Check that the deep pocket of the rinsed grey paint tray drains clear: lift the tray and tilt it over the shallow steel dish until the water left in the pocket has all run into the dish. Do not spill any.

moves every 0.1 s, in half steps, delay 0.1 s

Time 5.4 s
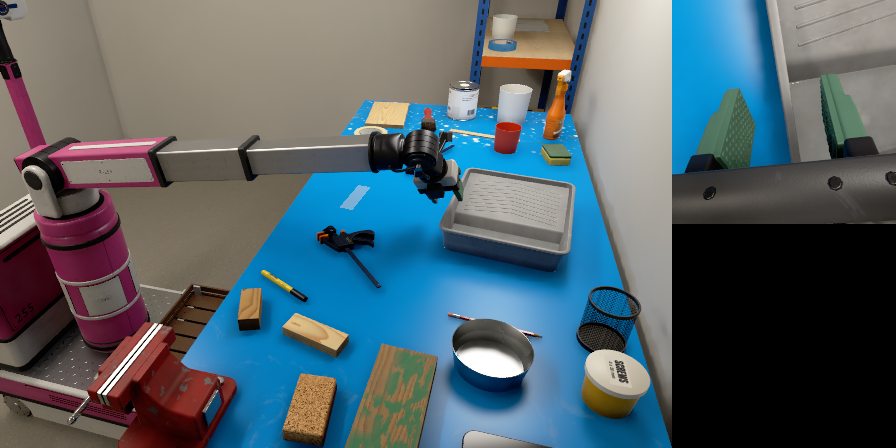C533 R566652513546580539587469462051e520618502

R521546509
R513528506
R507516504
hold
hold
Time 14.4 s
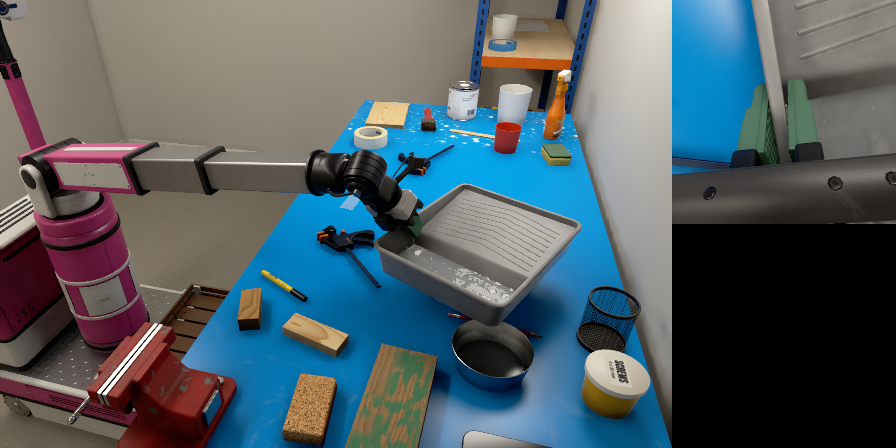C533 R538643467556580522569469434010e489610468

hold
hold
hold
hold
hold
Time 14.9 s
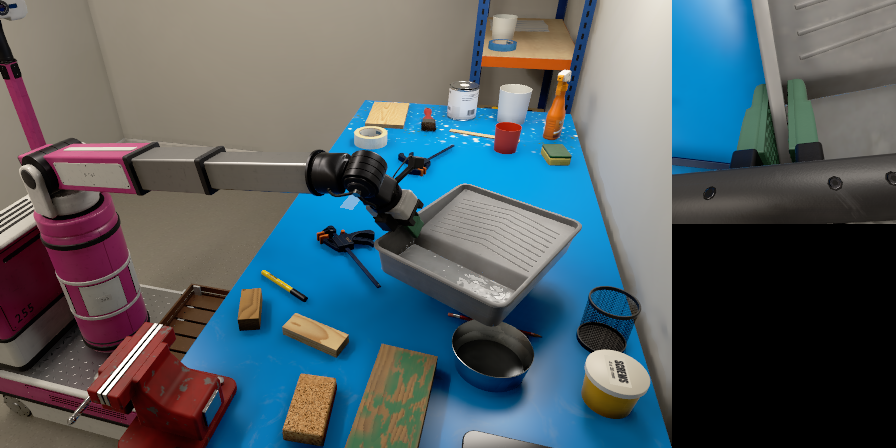C533 R538643467556580522569469434010e489610468

hold
hold
hold
hold
hold
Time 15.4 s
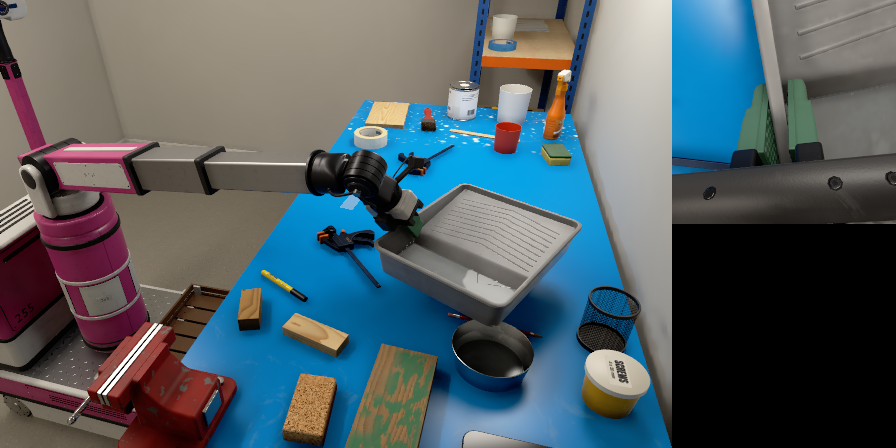C533 R538643467556580522569470434010e489610468

hold
hold
hold
R502494501
R502490501501500498500
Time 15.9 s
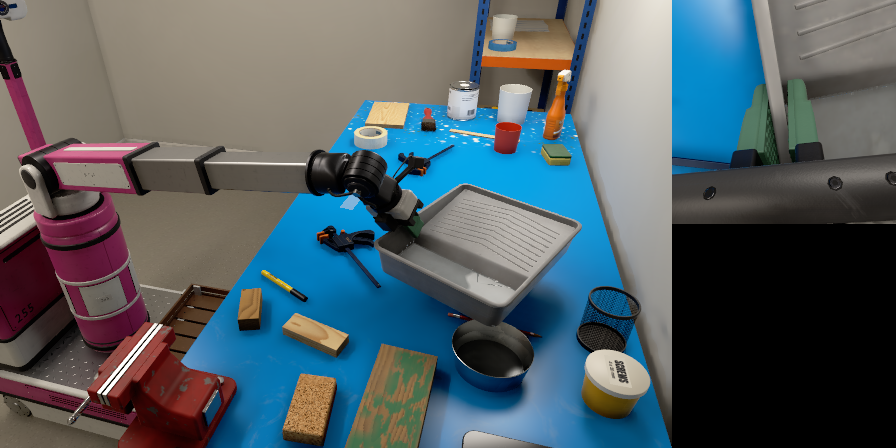C533 R538643467556580522569470434010e489610468

R500484500504500498500
R500480500507500498500
R500476500507500498500
R500476497508500499500
R500474497510500498500
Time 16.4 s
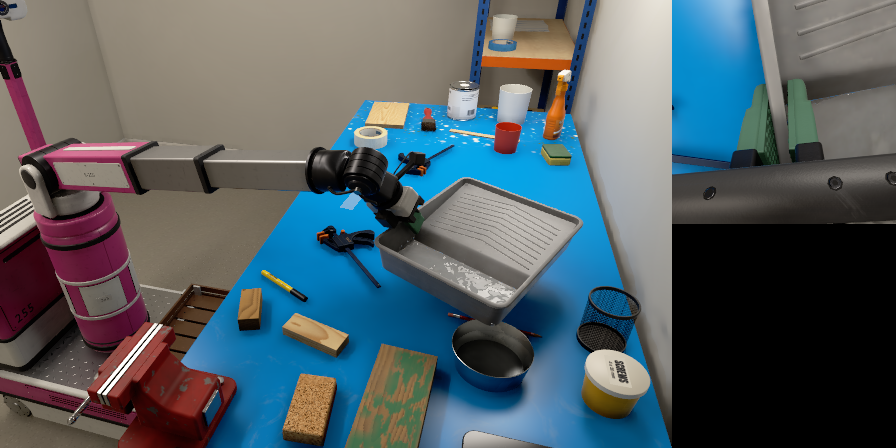C533 R538640467556578527569474433010e490607466

R500476497510500498500
R500476497510500498500
R501476496508502499500
R501476496508502499500
R501476496508500496500
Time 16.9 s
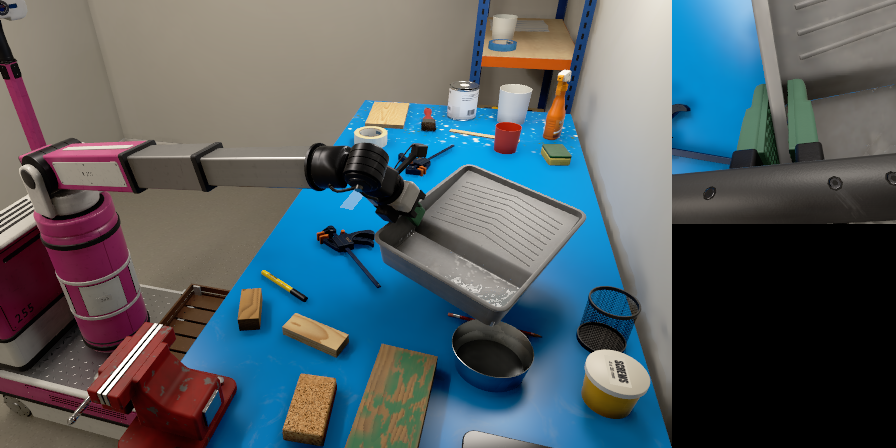C533 R538634466556576534569481430010e490603462

R499478494508498496500
R501476496508500496500
R501476496508500499500
R499476494508500499500
R501476493510500498500
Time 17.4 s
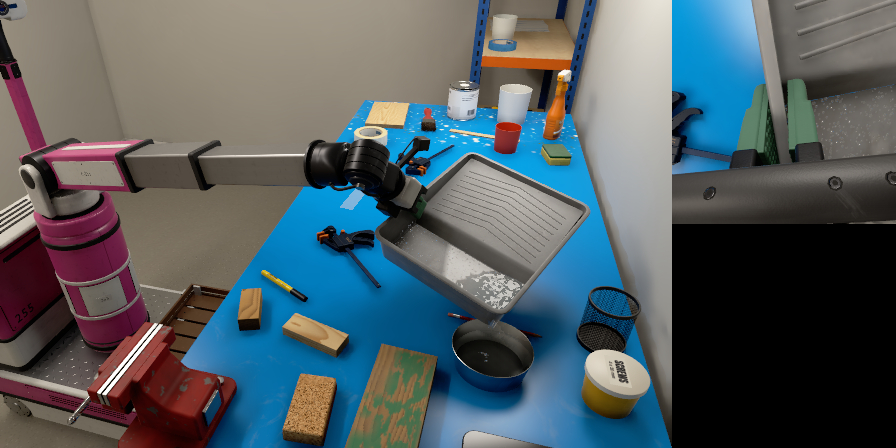C533 R538629465556572541569487429010e490600457

R501474493508502496500
R501474493508500496500
R499474492508500499500
R500476490508500499500
R502476491508500499500
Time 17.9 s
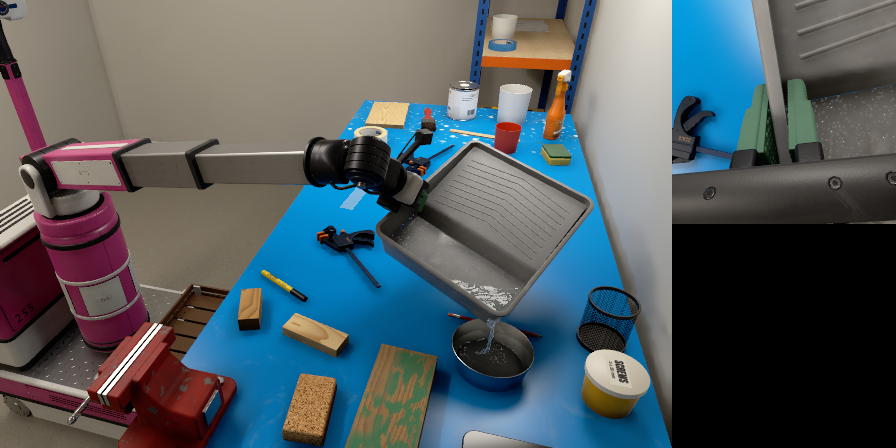C533 R538623463556568547569494428010e490596453

R502478491510500498500
R502476491510500498500
R500478490508500496500
R500478490510500498500
R499478489510500498500
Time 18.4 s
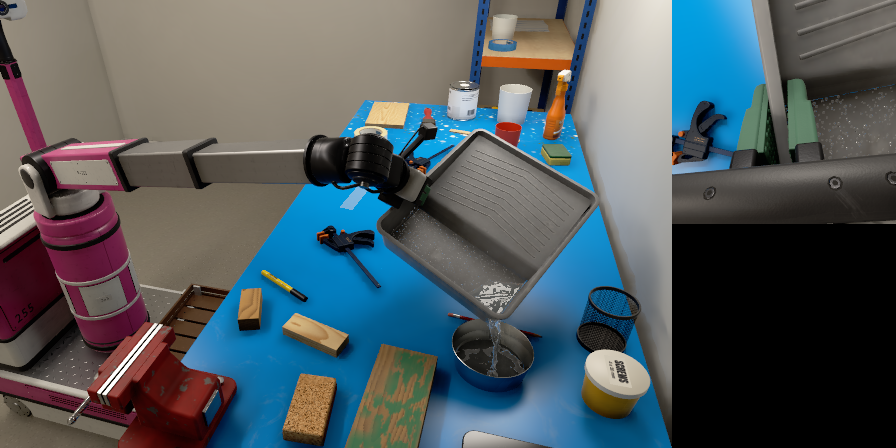C533 R539618461556564553569500428010e491594448

R500474487510500498500
R501472486511500499500
R501472483513500500500
R501468480516500500500
R502466476517502498500
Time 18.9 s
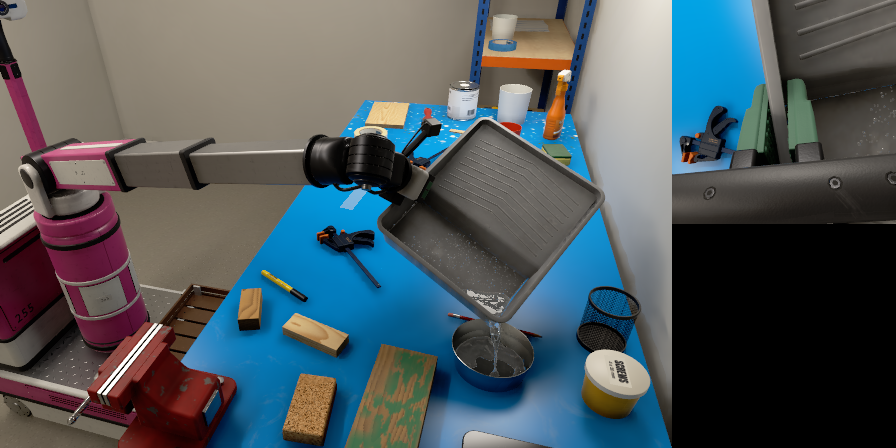C533 R538612457555558560569509428010e492591440

R501462470521500497500
R499458463525500498500
R500452453530500499500
R502450444533500498500
R505448431538500498500
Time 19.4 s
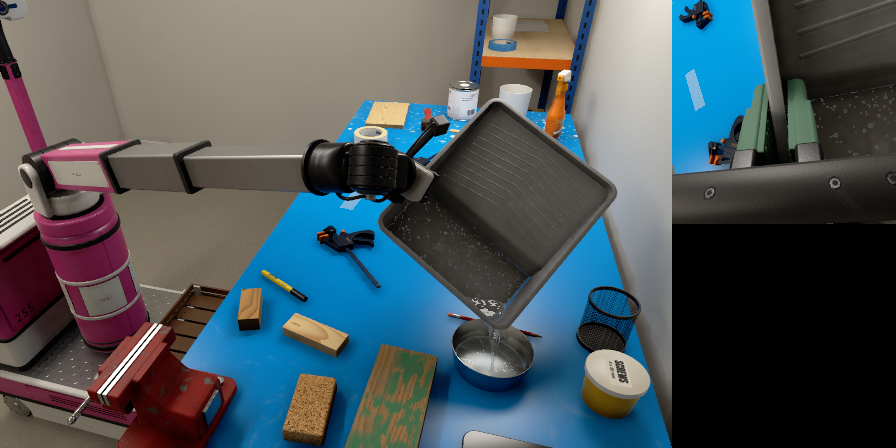C533 R539602448555543572569525432010e492588425

R504446420544502500500
R503452414547500500500
R500460412545500498500
R502470416543500499500
R501474423538500501500
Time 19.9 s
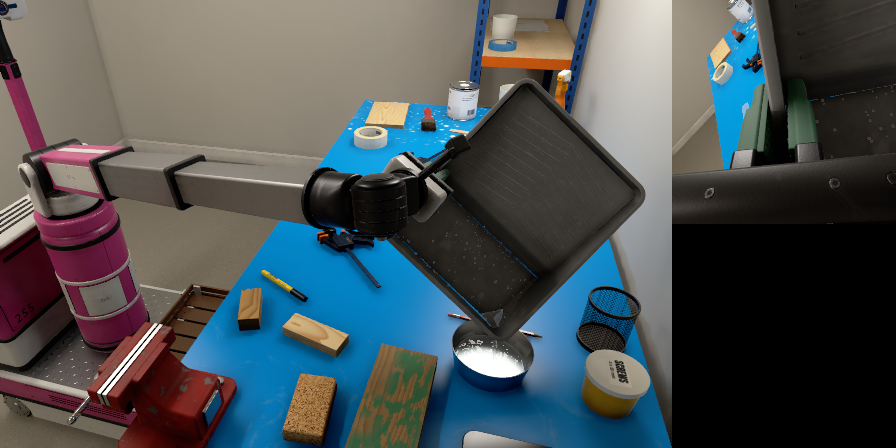C533 R539591427555513583569549447010e494592400

R503482433531500500500
R503486443527500499500
R501490454520502498500
R500490469514502499500
R501492483508500499500
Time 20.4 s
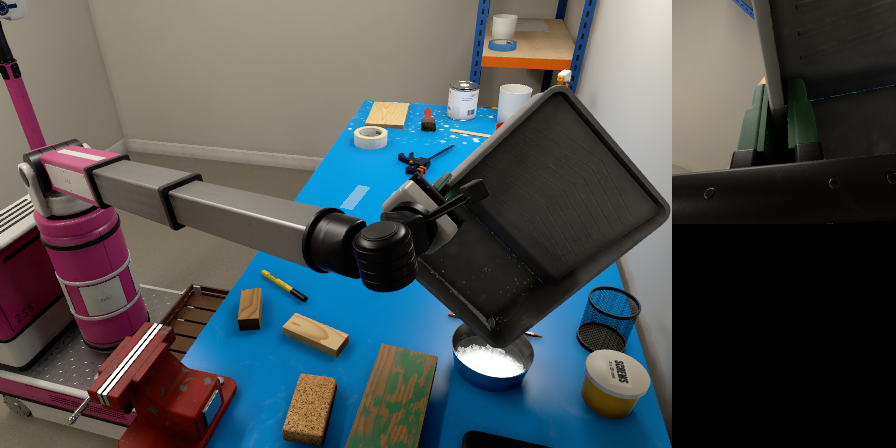C533 R539587411555493583568561460010e495597387

R502494491506500499500
hold
R500496500501500498500
hold
R500496503501500498500
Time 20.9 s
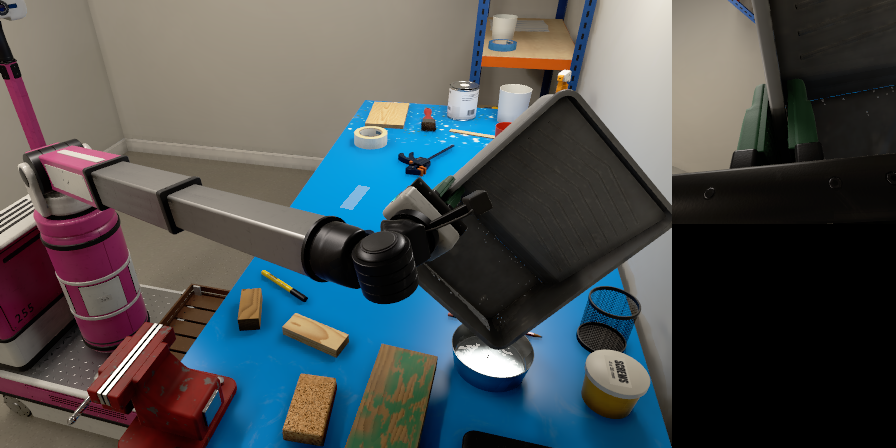C533 R540587409555490583568563462010e495598386

hold
hold
R502498501
hold
hold
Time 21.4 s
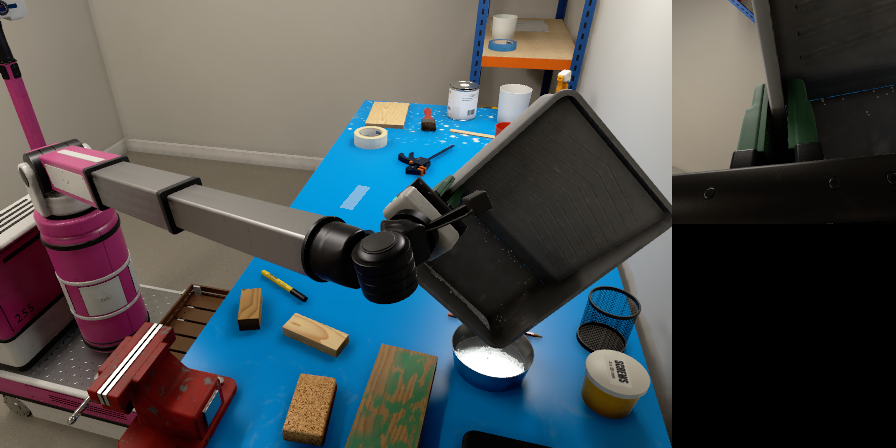C533 R540587409555489583568563463010e495598386

hold
hold
hold
hold
hold
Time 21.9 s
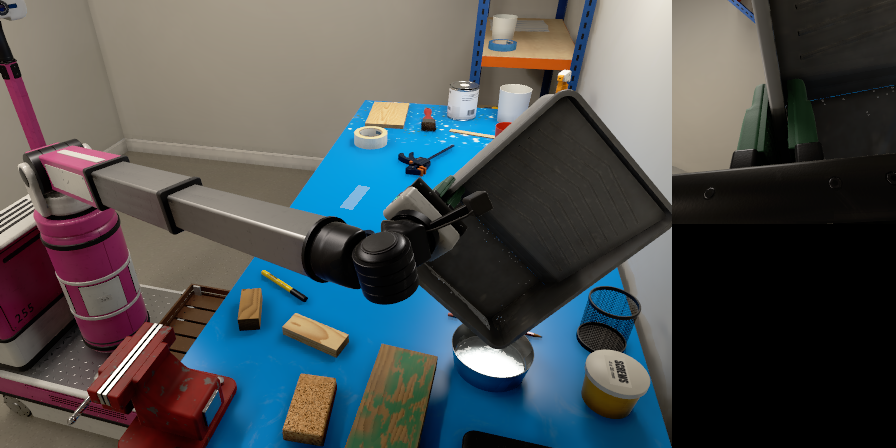C533 R540587409555490583568563462010e495598386

hold
hold
hold
hold
hold
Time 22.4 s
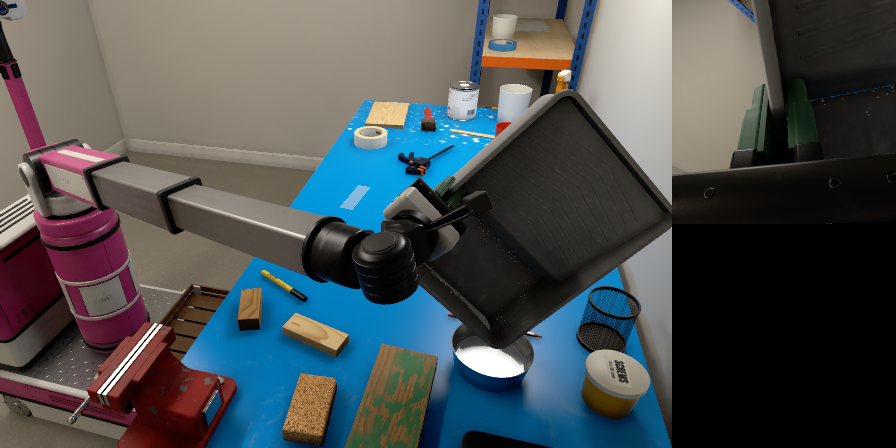C533 R540587409555490583568563462010e495598386

hold
hold
hold
hold
hold
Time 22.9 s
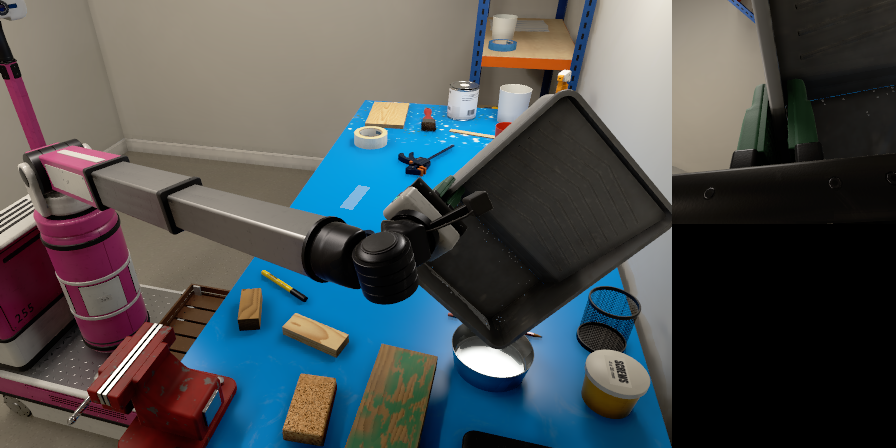C533 R540587409555490583568563462010e495598386

R500498510496500499500
R499500520493500499500
R499504538486498499500
R500508554478498498500
R500510570468500497500
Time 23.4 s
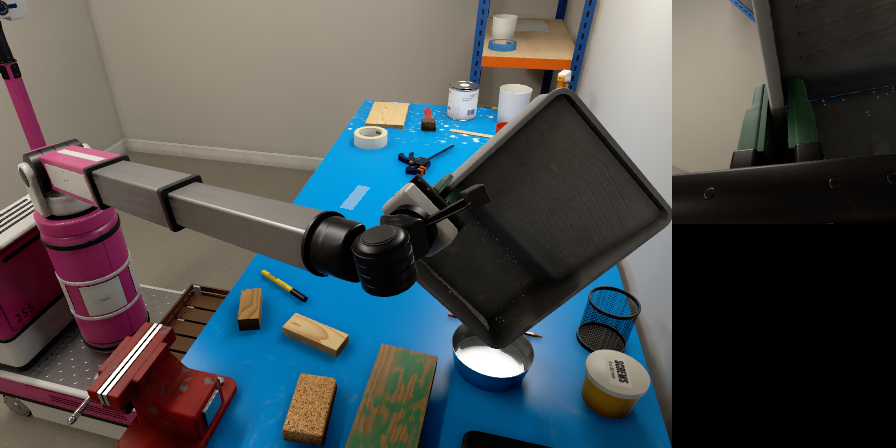C533 R540588414555496584568560458010e495595392

R498514578463500498500
R499522587457500499500
R498530594454500499500
R498540597450500498500
R497552596449500497500
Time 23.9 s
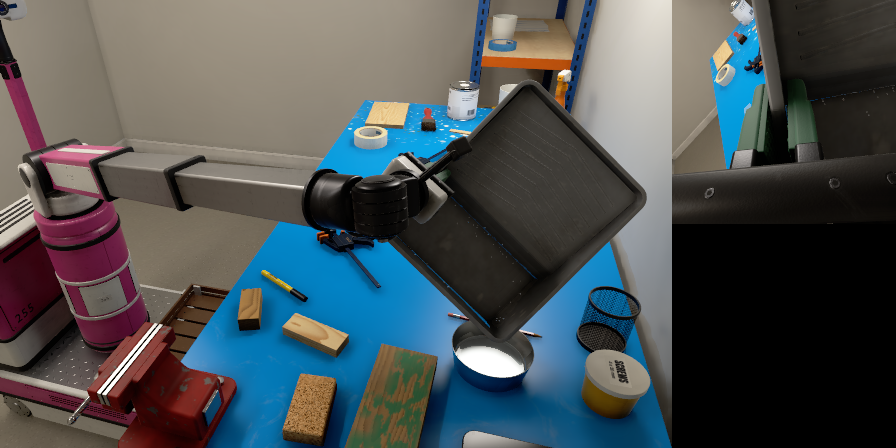C533 R539594435555525580568541440010e493588415

R499566595446498497500
R499576590444498498500
R503584585444498498500
R506590580447498498500
R517594584450496498500
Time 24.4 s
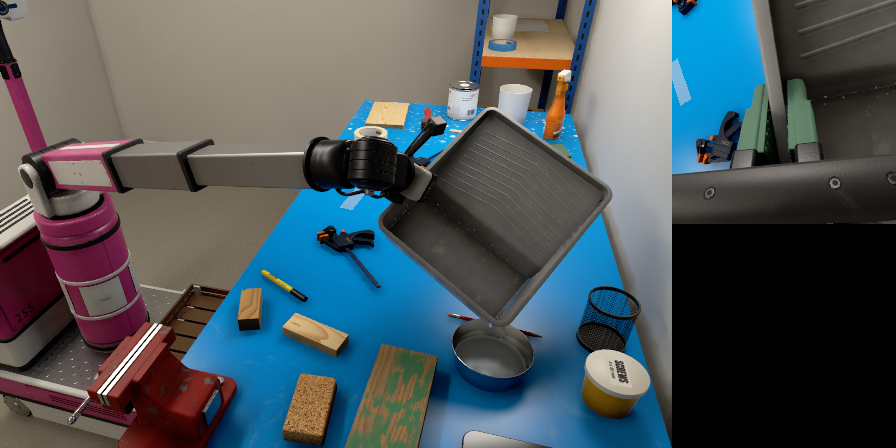C533 R539613458555558560569508428010e492593446

R527592590451494496500
R541586598454488496500
R553576603460482495500
R561564605467478496500
R567552604473476496500
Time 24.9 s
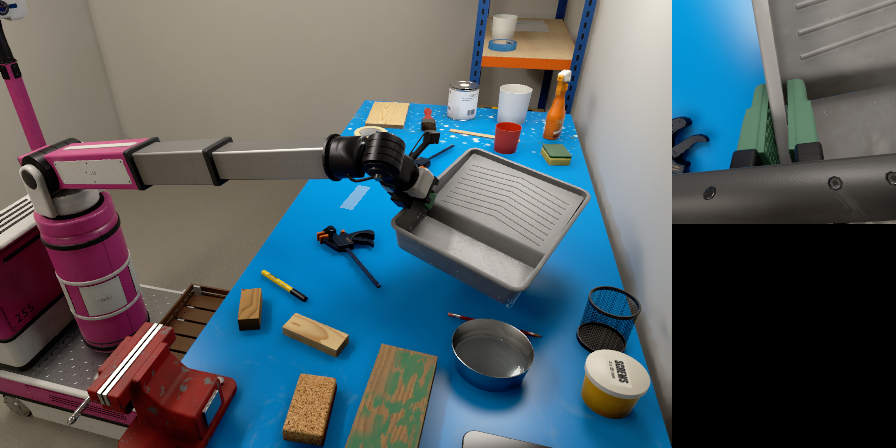C533 R549636482552576538576479438010e503606478

R568536603481474495500
R571524600488474495500
R566528593495478496500
R559538585498484499500
R541552560500490497500
